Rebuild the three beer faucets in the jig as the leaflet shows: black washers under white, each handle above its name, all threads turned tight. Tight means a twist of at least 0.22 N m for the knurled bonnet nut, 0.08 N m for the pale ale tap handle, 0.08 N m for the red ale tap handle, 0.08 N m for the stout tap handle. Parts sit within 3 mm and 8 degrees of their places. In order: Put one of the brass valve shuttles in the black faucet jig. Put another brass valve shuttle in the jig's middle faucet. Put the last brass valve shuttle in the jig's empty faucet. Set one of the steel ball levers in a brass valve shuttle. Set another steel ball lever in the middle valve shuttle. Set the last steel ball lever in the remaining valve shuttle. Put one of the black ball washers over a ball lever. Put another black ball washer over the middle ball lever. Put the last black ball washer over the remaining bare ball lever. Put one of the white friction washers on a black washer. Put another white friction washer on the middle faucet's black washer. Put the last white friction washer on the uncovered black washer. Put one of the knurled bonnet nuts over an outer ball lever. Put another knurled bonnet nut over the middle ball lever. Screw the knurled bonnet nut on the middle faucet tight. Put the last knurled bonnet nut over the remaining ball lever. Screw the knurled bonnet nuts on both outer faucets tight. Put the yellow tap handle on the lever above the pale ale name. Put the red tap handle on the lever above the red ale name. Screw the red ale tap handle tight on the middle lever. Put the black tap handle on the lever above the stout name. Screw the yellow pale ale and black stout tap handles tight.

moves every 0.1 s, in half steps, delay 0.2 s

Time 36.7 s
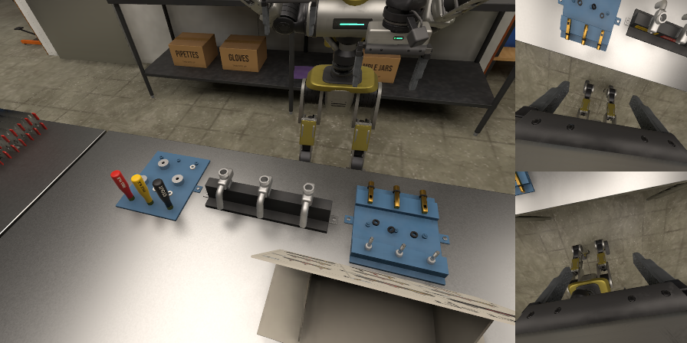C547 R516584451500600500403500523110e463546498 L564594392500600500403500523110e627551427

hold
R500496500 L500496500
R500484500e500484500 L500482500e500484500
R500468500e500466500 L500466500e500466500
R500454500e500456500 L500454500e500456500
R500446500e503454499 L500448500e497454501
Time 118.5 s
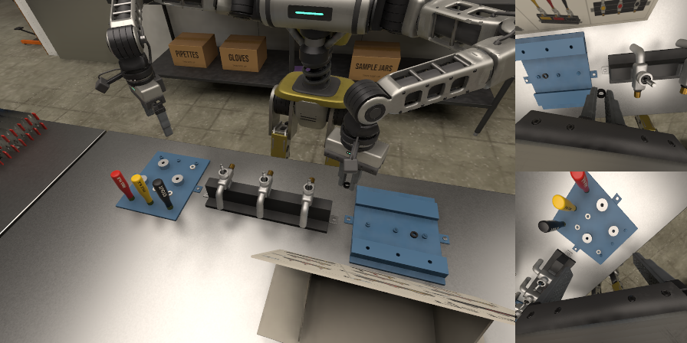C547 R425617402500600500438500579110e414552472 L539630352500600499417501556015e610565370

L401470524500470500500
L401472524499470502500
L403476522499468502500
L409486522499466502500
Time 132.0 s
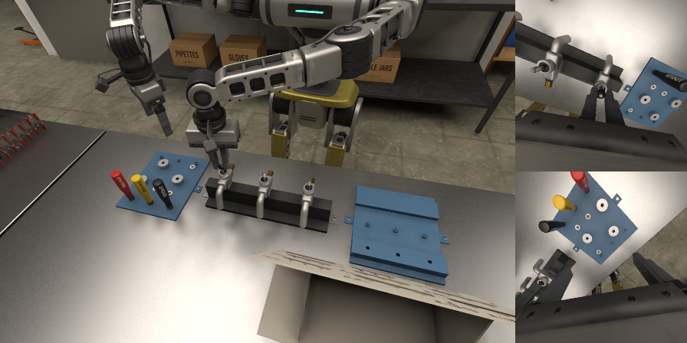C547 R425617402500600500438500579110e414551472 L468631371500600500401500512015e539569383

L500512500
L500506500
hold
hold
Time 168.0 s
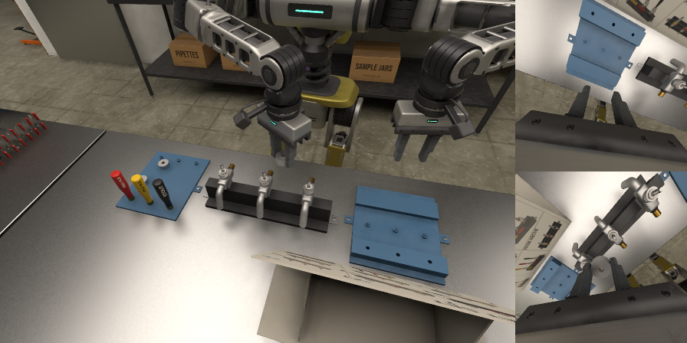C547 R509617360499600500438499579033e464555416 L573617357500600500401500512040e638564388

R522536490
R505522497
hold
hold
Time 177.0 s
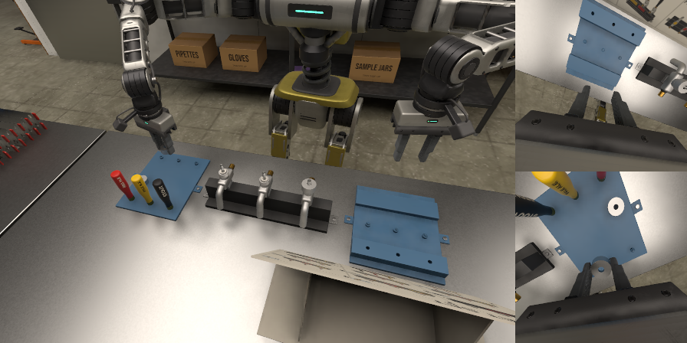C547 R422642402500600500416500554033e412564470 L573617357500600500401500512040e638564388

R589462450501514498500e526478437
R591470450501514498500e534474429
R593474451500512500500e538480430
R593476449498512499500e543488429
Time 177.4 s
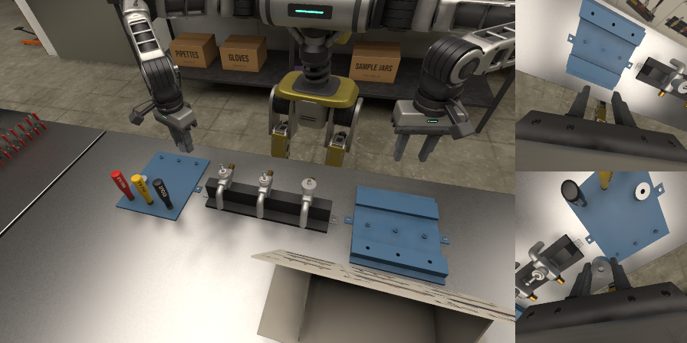C547 R443630391500600500423500563033e416560458 L573617357500600500401500512040e638564388

R593478449498512499500e548486431
R593480449500512500500
R593480449500512500500
R594480452500510500500
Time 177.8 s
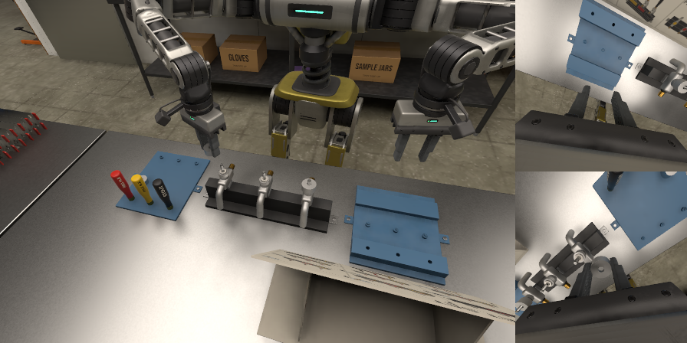C547 R463625380500600500429500570033e426556442 L573617357500600500401500512040e638564388

R593482451498510499500
R588490452498512499500
R581500456498512499500
R556514469
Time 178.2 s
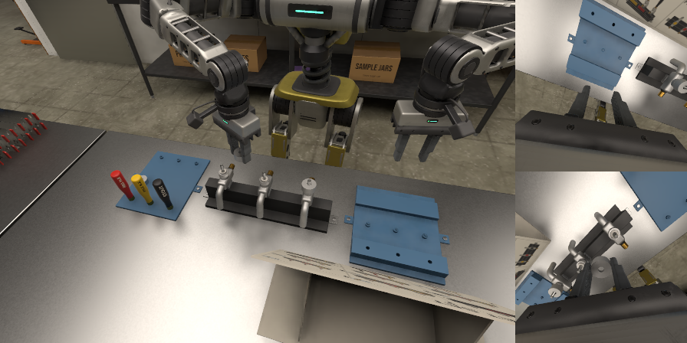C547 R484621369500600500435500576033e440554428 L573617357500600500401500512040e638564388

R530524484
R510518495
hold
hold
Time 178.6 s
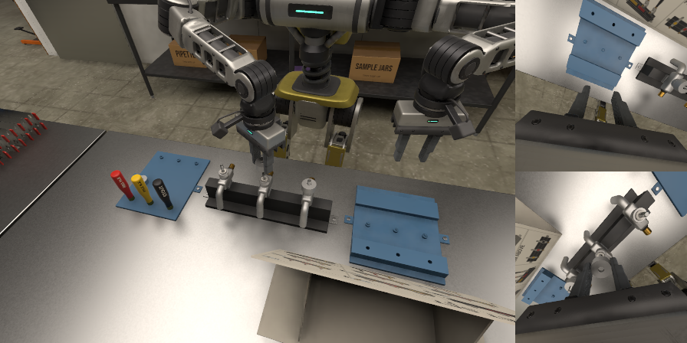C547 R494624363500600500438500579033e451557420 L573617357500600500401500512040e638564388

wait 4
R498508499
R497516501
R497520501
R497516501
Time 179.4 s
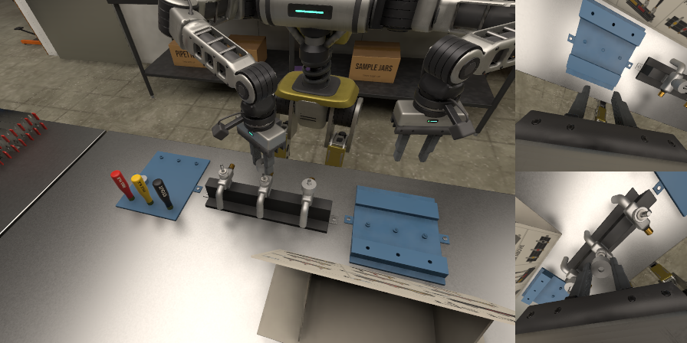C547 R494625363500600500438500579033e451558420 L573617357500600500401500512040e638564388

hold
R500502500
hold
hold
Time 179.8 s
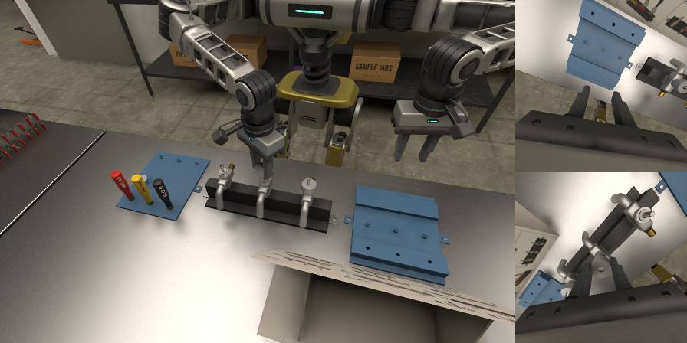C547 R494629364500600500438500579033e451559420 L573617357500600500401500512040e638564388

R500512500
R500522500
R500528500
R500528500e506508495
R499532502
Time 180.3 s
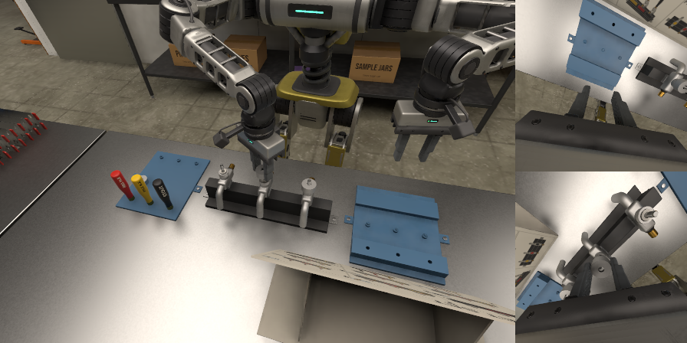C547 R494631363500600500438500579033e451561420 L573617357500600500401500512040e638564388

R499528502
R499522502
hold
hold
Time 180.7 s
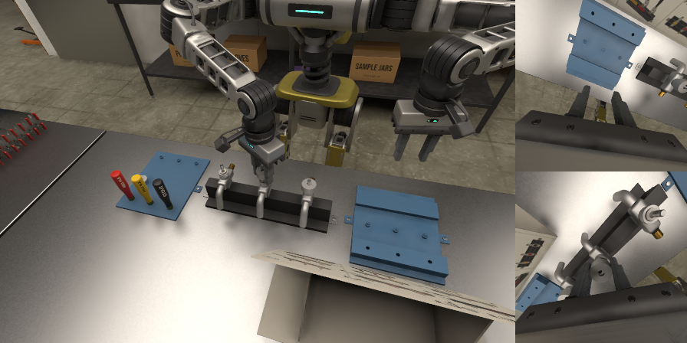C547 R494634363500600499438501579033e451561420 L573617357500600500401500512040e638564388

hold
R499506502
R499498502
R502494501
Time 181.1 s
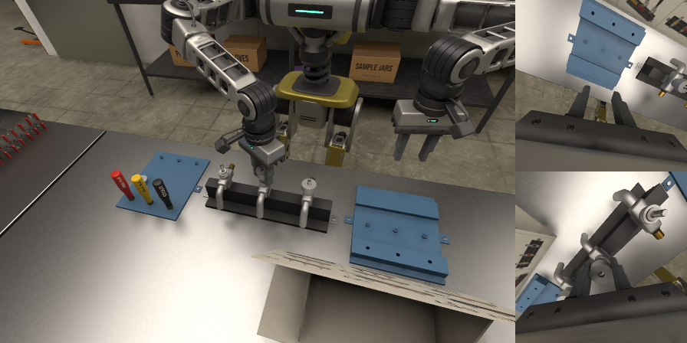C547 R494635363500600499438501579033e451562419 L573617357500600500401500512040e638564388

R504490499
R503490499
hold
hold
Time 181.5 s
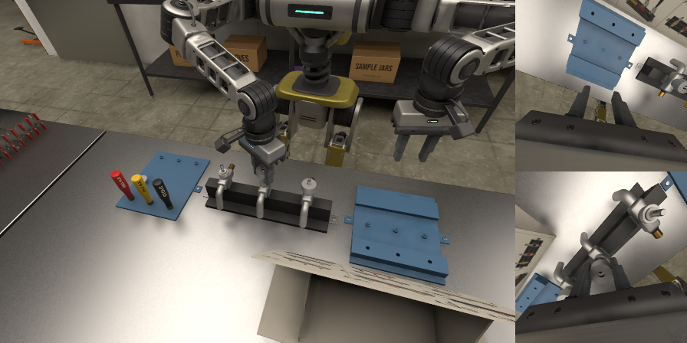C547 R494634364500600500438500579033e452561419 L573617357500600500401500512040e638565388

hold
hold
R500506500
R500510500
R500512500
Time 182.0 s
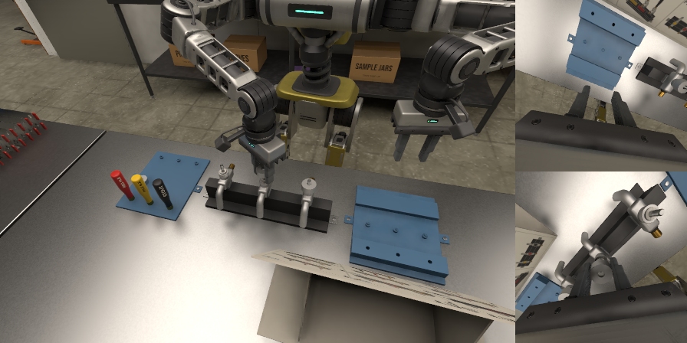C547 R494633363500600500438500579033e452561419 L573617357500600500401500512040e638564388

R500512500
hold
hold
hold
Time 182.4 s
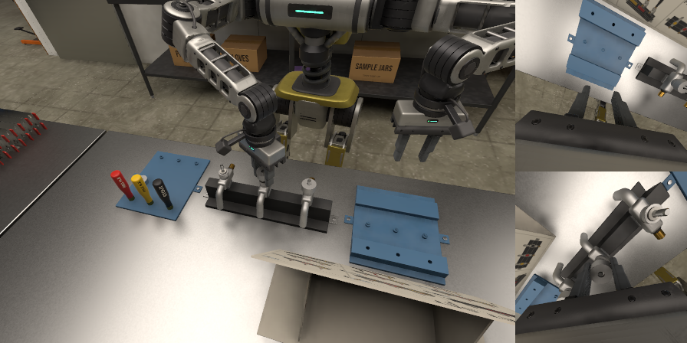C547 R494636363500600500438500579033e452562419 L573617357500600500401500512040e638564388

R502510501
R500518500
R500518500
R500512500
R500508500
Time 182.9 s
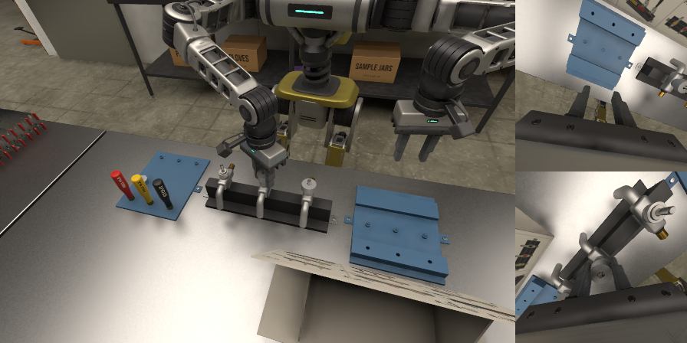C547 R494638363500600500438500579033e452563419 L573617357500600500401500512040e638564388

hold
hold
R500500500503500499510
hold
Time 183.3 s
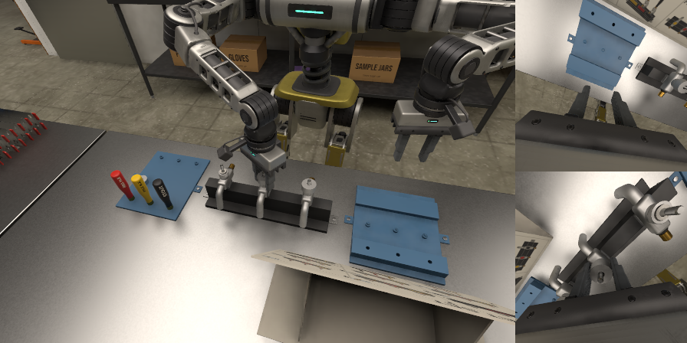C547 R494639363500600499438500579033e452564419 L573617357500600500401500512040e638564388

R500500500500500500500
hold
hold
R500494500
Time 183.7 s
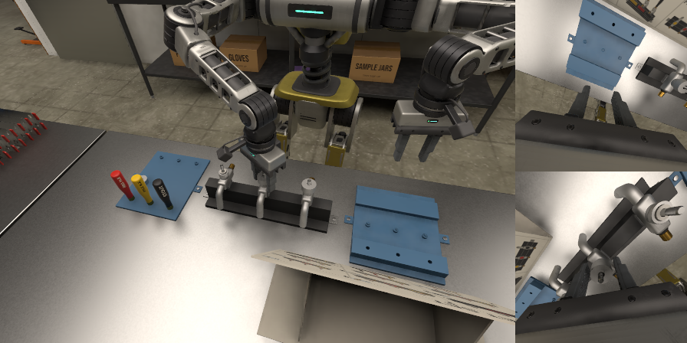C547 R494639363500600500438500579043e452565419 L573617357500600500401500512040e638564388

R500486500
R500482500
R500484500
R500490500
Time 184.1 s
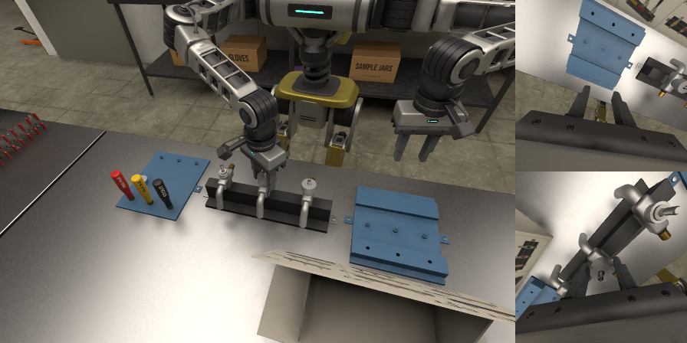C547 R494638363500600500438500579043e452564419 L573617357500600500401500512040e638564388

hold
hold
R500500500500500500460
R500500500500500500460
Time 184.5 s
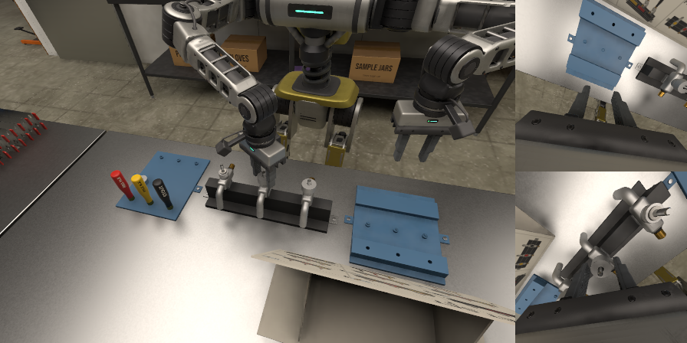C547 R494636363500600500438500579043e452563419 L573617357500600500401500512040e638564388

R500500500500500500464
R500500500
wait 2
R500500500500544500500
R500500500500590500500
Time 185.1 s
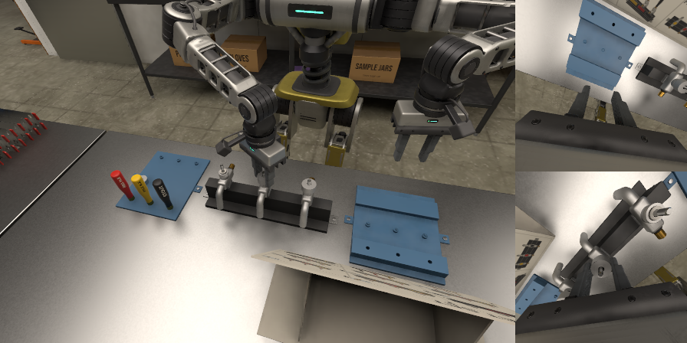C547 R494636363500600500438500579033e452563419 L573617357500600500401500512040e638564388

R500500500500606500500
R500500500500606500500e507486498
R500500500500606500500
R500500500500606500500
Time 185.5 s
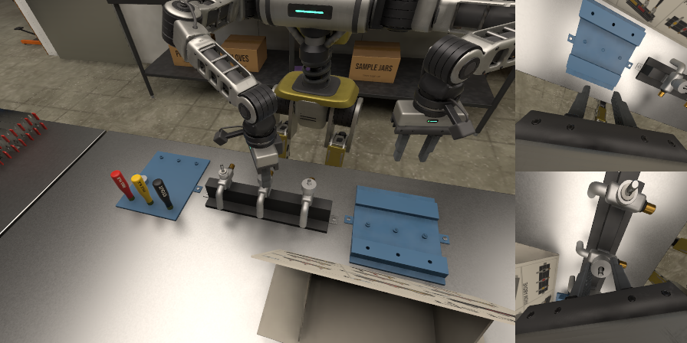C547 R494636363500600500486500599033e452562419 L573617357500600500401500512040e638564388

R500500500500606500500
R500500500500606500500
R501500498500606500500
R501500498500606500500e509486499
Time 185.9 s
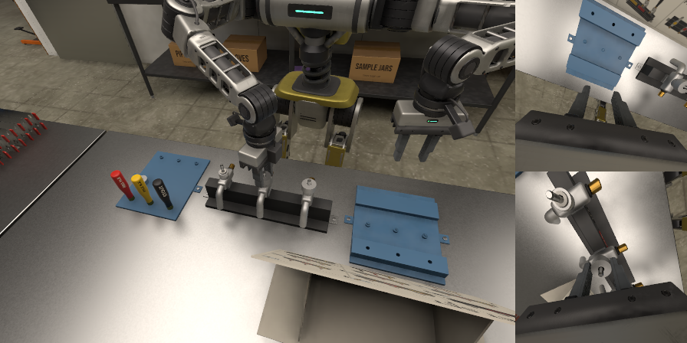C547 R494636363500600500561500579033e453559419 L573617357500600500401500512040e638565388

R501500498500606500500
R501500498500606500500
R501500498500606500500
R499500497500606500500
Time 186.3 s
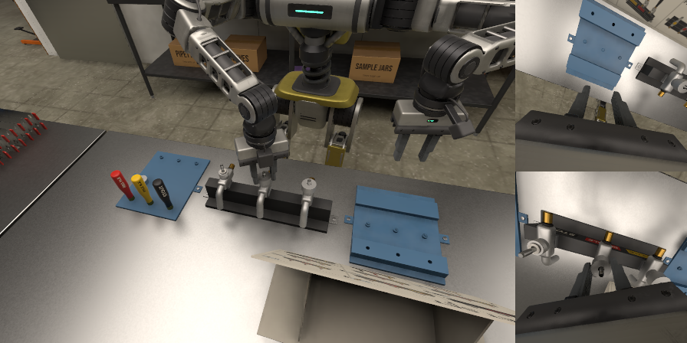C547 R494636363500600500599500512033e455557419 L573617357500600500401500512040e638564388

R499500497500606500500e513480500
R499500497500608500500
R499500497499608502500
R499498497499606502500
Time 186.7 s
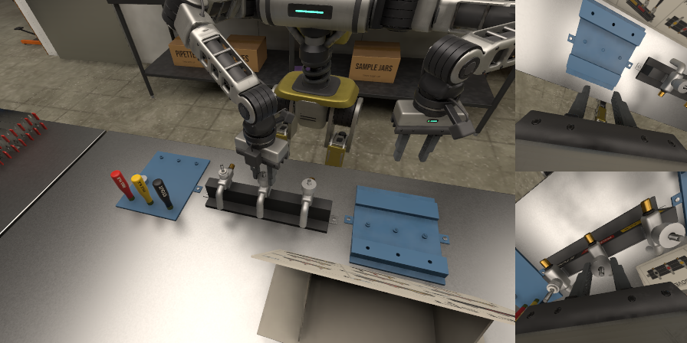C547 R494636363500600500578500438033e457553419 L573617357500600500401500512040e638564388

R498498499500606500500
R498498499500606500500
R498498499500606500500
R498498499500598500500
